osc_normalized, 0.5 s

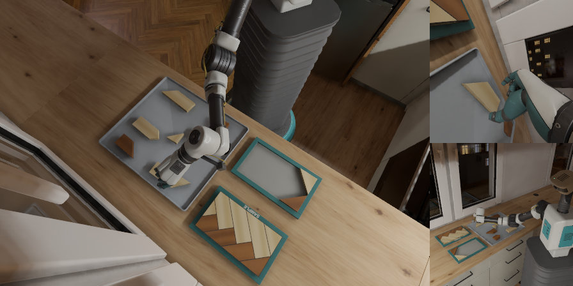R 416 -686 59, -41 -33 -85, 60 -80 2, 51, tips 15 1 125, 15 92 125, 6 43 74, -10 40 66, -21 39 60. Base. Camera 702 -619 851, -38 15 -91, 38 92 -1

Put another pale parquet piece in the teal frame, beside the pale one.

[-0.017, -0.039, -0.035, 0.002, 0.006, -0.047, -0.07, 0.000, 0.000, 0.000, 0.000, 0.000, 0.000, 0.000, 0.000, 0.000, 0.000, 0.000, 0.000, 0.000, 0.000, 0.000, 0.000, 0.000, 0.000]
